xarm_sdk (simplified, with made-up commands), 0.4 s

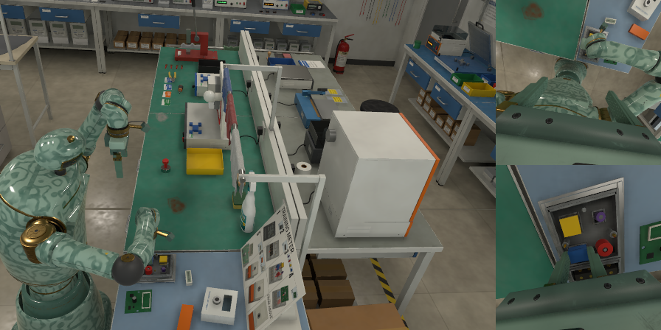R 422 -95 838, 0 0 -100, -2 -100 0, 33. L 343 -47 1255, 0 0 -100, 0 -100 0, 110. Base. Camera 554 -1220 2107, 15 80 -58, 99 -12 9
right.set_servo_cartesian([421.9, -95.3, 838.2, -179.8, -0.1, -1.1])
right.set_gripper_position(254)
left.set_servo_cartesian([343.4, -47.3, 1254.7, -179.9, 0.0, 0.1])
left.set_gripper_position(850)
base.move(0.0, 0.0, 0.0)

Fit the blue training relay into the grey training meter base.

right.set_servo_cartesian([423.2, -95.8, 822.6, -179.8, 0.0, -1.2])
right.set_gripper_position(179)
left.set_servo_cartesian([345.3, -47.4, 1254.3, -179.9, 0.0, 0.1])
